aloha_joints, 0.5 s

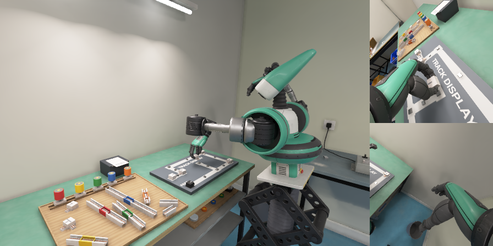R joints 131 88 -63 111 -81 112 -156, 329 -400 1266, 0 0 -100, 100 0 0, 96, tips 15 -12 123, 21 106 124, 4 106 125, -13 107 122, -28 104 102. L joints 95 18 -99 91 73 -114 159, 482 81 890, 4 -1 -100, -6 -100 1, 24, tips 15 -27 124, 23 -66 125, 6 -66 125, -10 -43 56, -22 -42 51. Torso joints 239. Base. Camera -229 1015 1351, 64 -74 -21, -75 -66 3
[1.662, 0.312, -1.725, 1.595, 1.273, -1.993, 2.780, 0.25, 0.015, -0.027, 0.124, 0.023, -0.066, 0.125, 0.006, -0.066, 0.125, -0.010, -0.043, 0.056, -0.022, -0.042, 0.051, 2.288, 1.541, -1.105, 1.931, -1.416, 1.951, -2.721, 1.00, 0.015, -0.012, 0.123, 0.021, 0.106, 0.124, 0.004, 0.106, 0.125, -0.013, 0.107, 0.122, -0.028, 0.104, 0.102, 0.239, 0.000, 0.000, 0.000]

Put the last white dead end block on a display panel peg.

[1.714, 0.231, -1.830, 1.563, 1.401, -1.922, 2.906, 0.09, 0.017, -0.052, 0.115, 0.022, -0.053, 0.121, 0.006, -0.054, 0.120, -0.011, -0.042, 0.057, -0.021, -0.041, 0.051, 2.290, 1.539, -1.103, 1.929, -1.415, 1.953, -2.721, 1.00, 0.015, -0.012, 0.123, 0.021, 0.106, 0.124, 0.004, 0.106, 0.125, -0.013, 0.107, 0.122, -0.028, 0.104, 0.102, 0.238, 0.000, 0.000, 0.000]
